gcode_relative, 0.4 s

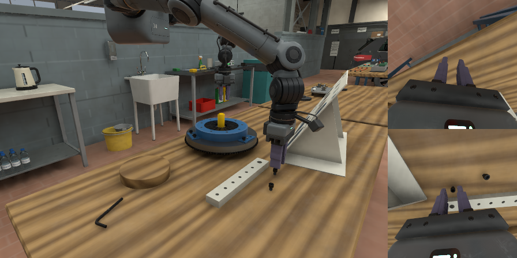R 580 -423 906, -1 0 -100, -43 -90 0, 25. L 366 122 977, 0 0 -100, 92 38 0, 25. Base. Camera 484 -1049 1218, -22 92 -33, 97 23 -2

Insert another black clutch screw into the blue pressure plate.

T1 G91 G1 X0.6 Y-1.5 Z-16.2 A-0.1 B-0.2 C0.6 S25.4
